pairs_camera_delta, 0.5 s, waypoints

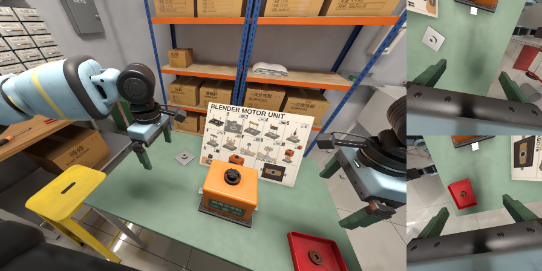R 307 139 314, -1 77 64, 30 -61 73, 110. L -138 49 423, 0 77 64, -30 61 -74, 107. Base. Head 12 40. Camera 1343, 0 -77 -64

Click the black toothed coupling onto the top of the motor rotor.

done
